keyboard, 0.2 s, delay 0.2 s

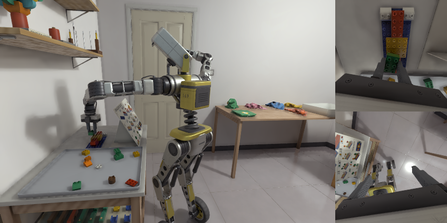R 54 36 1424, 0 100 0, 75 0 66, 110. L -505 410 1022, 0 100 -1, 100 0 -8, 30. Base. Camera 503, 0 25 97, 100 -1 0

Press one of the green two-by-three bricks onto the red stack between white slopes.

L> d1 f4 w36 q5 x30
